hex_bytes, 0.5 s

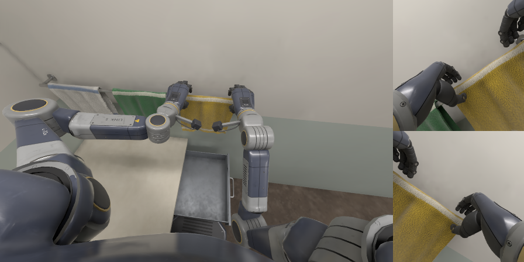R 144 370 419, -2 71 70, -1 -70 71, 38, tips 15 21 124, 21 74 125, 4 74 125, -12 75 122, -28 77 109. L -37 370 441, 19 71 68, -17 71 -69, 39, tips 15 -20 124, 21 -74 125, 4 -74 125, -12 -75 122, -28 -78 109. Base. Head 9 54. Camera 1625, 0 81 58, 100 0 0

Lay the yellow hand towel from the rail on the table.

7FD801814800800800A538007F78008007E18008007E87FF8017D78007FF7D38008057FF81E800800800A548028078008008128008008158008008248007FE82F800800800800800800
